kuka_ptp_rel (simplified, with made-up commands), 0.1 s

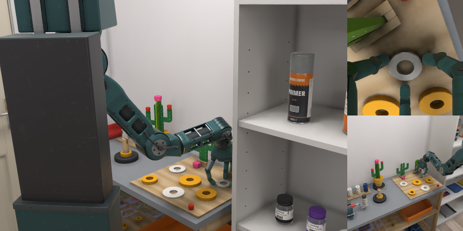R joints 52 29 68 27 -67 134, 434 -373 29, 0 0 -100, -98 18 0, 61, tips 0 -37 152, 34 20 152, -34 20 152. Torso joints 713. Base. Camera -955 -389 724, 94 14 -30, 13 -99 -3

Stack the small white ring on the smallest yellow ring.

GRIP(52.9)
SET_thumb({thumb_x 0.0, thumb_y 1.7, thumb_z 0.0})
SET_index({index_x -1.0, index_y -0.6, index_z 0.0})
SET_middle({middle_x 1.8, middle_y -1.0, middle_z 0.0})
